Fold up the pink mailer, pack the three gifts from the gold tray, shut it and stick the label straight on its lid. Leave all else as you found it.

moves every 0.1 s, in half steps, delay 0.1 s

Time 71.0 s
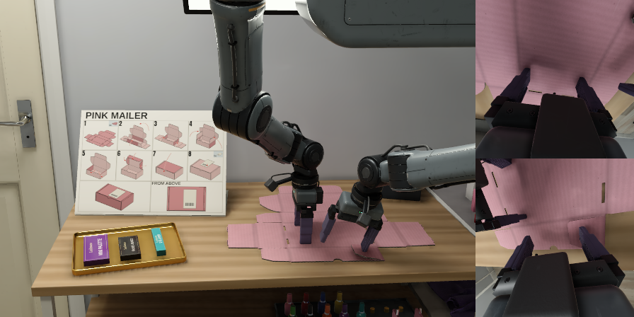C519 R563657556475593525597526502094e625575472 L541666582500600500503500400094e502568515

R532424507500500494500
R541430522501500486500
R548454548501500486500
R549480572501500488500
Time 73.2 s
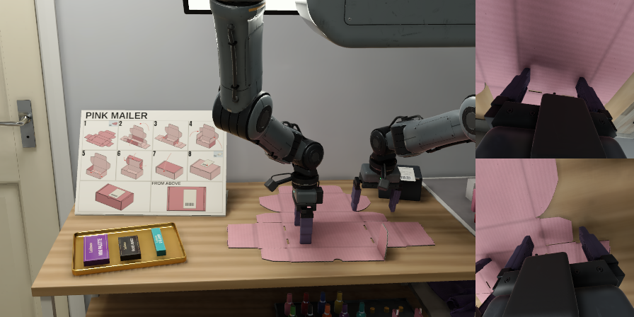C519 R591661607496597525600504503094e621570516 L541666582500600500503500400094e502568515

R500524498
R496514498
R492508500
R490504498
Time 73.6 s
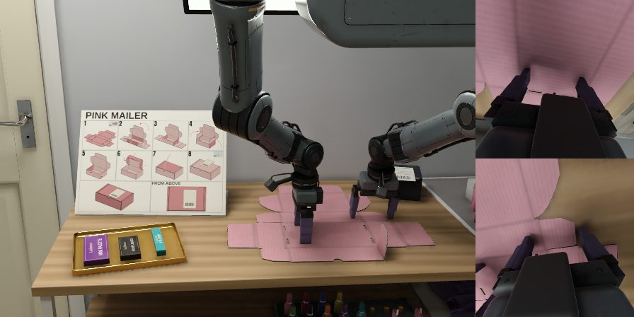C519 R590665607496597525600504502094e619569518 L541666582500600500503500400094e502568515

R490502498
R490500498
R490496498
R490488498
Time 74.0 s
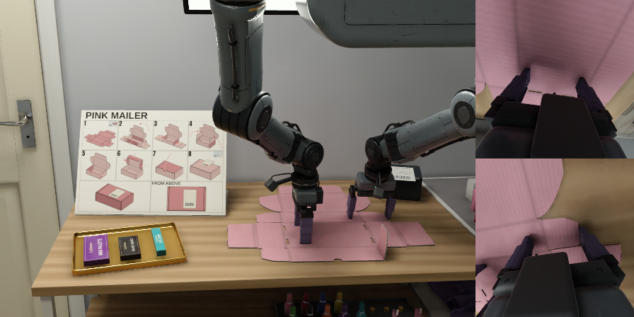C519 R589665607497597525600503502094e618569518 L541666582500600500503500400094e502568515

R488480497
R486476497 L500516494
R484474497
R480474497
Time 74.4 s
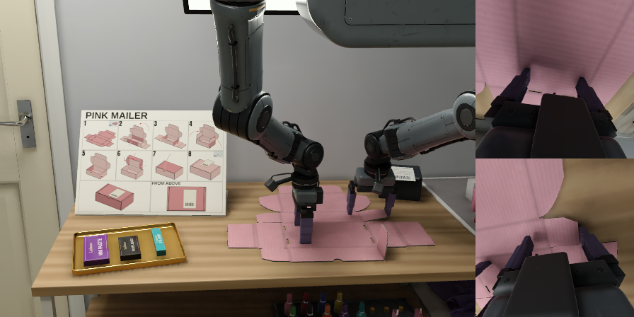C519 R589661607497597525600502502094e619570516 L541666582500600500503500400094e502568515

R476476497
R474478497
R476482495
R498490496501500512500
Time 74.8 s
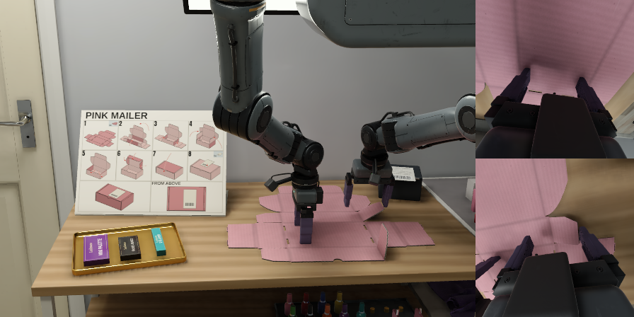C519 R586655607498597525600502502094e619571515 L541666582500600500503500400094e502568515

R522498497499500520500
R540508498499500524500e513506485
R540516502501500526500
R526532499499500522500
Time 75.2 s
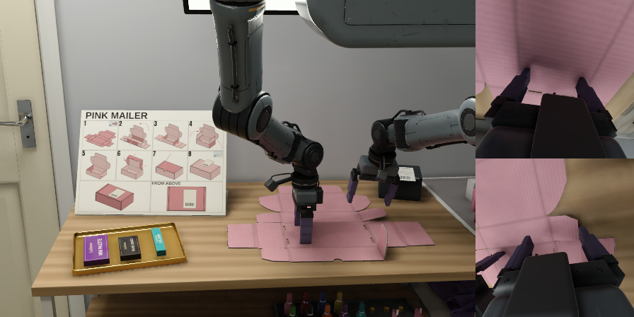C519 R591655607484595525599516502094e621572511 L541666582500600500503500400094e502568515

R506538498499500516500
R490524500
R478508497500500502500
R476488497
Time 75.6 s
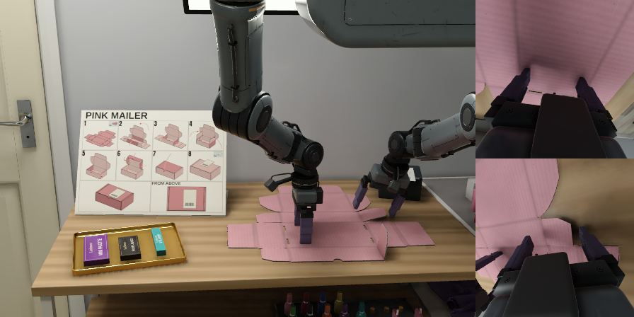C519 R591661607475593525597526502094e620571514 L541666582500600500503500400094e502568515

R482474497
R478462499
R470458499
R458462498
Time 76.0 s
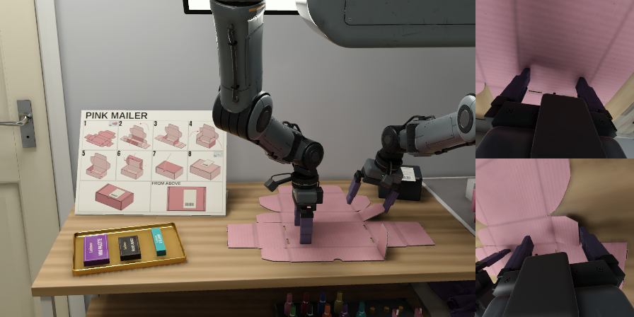C519 R585654607475593525597525502094e618572511 L541666582500600500503500400094e502568515

R450470498
R440486497
R432502497
R434524497
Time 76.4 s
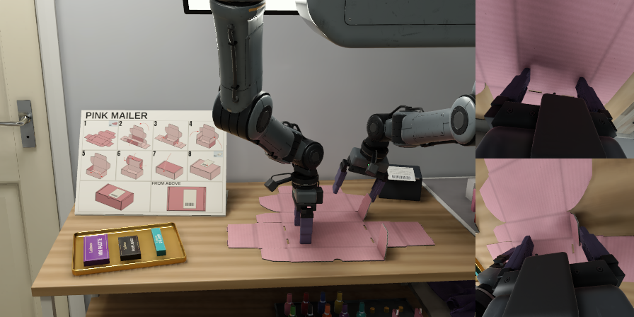C519 R572650607475593525597525502094e613571511 L541666582500600500503500400094e502568515

R440542497
R456546496
R474540497
R490526498
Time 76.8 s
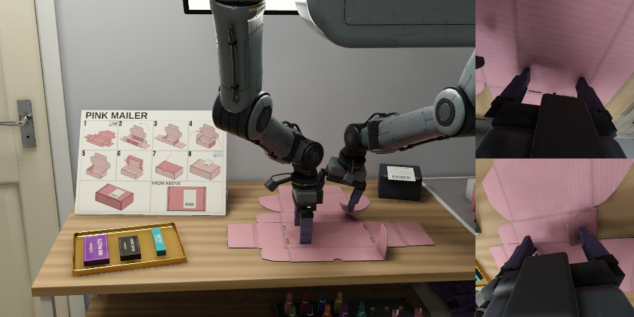C519 R562658606475593525597525502094e607568518 L541666582500600500503500400094e502568515

R498508498
R508470500
R518436499
R536426496502500492500
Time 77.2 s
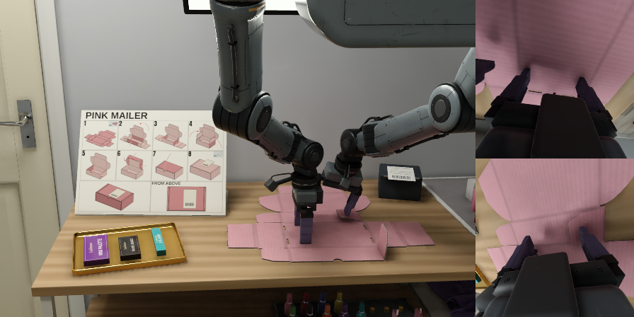C519 R562655607475593525597526502094e609569514 L541666582500600500503500400094e502568515

R551430488505500482500
R563452473509500478500
R576478458511502478500
R585496446511502480500
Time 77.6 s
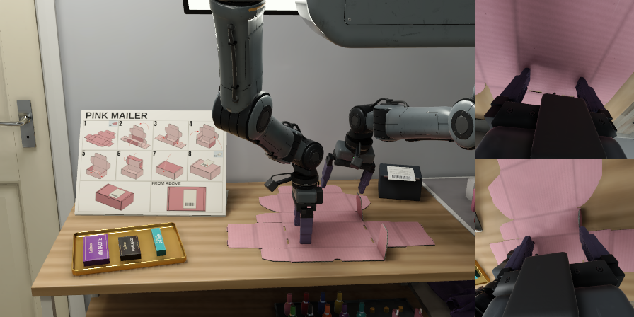C519 R576642601489594531599511503094e620574503 L541666582500600500503500400094e502568515

R589506446509500482500
R589516448505500484500
R588524452502500490500
R586530456496500496500
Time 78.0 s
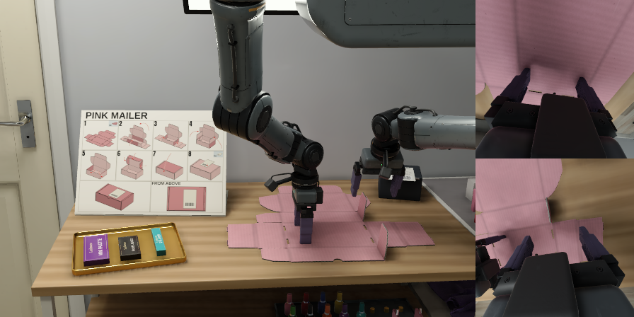C519 R592644591498593536600501503094e636575491 L541666582500600500503500400094e502568515

R584534460492500498500
R570540469490502502500
R553546476488502505500
R531544487490500506500
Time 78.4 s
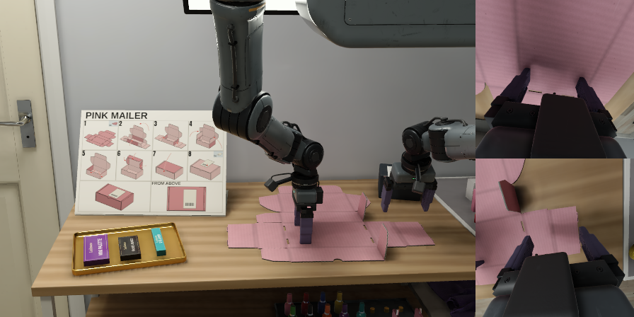C519 R609652584498595530600501502094e637575485 L541666582500600500503500400094e502568515

R516540495494500504500
R508524498
R504506498498500500500
hold
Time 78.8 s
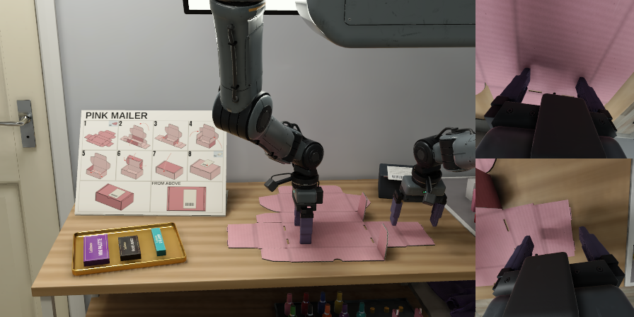C519 R612659583496597526600504502094e636575486 L541666582500600500503500400094e502568515

hold
Re510498502
Re520496507
Re524494511
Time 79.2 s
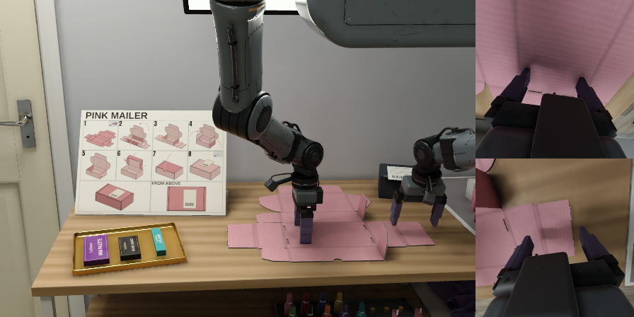C519 R612659583496597526600504502094e638575487 L541666582500600500503500400094e502568515

R502502500e524494511
R500514498e515498513
R498526498
R496528498
